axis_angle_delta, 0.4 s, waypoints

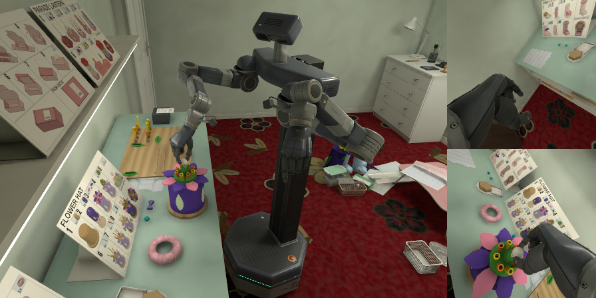R 510 111 1063, 1 0 -100, 92 39 1, 11, tips 16 29 124, 15 66 126, 6 44 66, -10 41 59, -22 41 54. L 302 520 1219, 0 0 -100, -64 -77 0, 26, tips 15 -18 125, 15 -75 126, 6 -44 74, -10 -40 66, -22 -39 60. Base. Camera 736 1095 1730, -32 -79 -53, -93 38 0

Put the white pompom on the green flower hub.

right position: 0.0 0.0 -1.3; gripper: 0.0; thumb: 0.1 0.5 -0.1; index: 0.1 -0.7 -0.1; middle: 0.0 0.0 0.0; ring: 0.0 0.0 0.0; little: 0.1 0.0 0.0
left position: 0.0 0.0 0.0; gripper: 2.6; thumb: 0.0 0.0 0.0; index: 0.0 0.0 0.0; middle: 0.0 0.0 -0.1; ring: 0.0 0.0 0.0; little: 0.0 0.0 0.0
base: 0.0 0.0 0.0
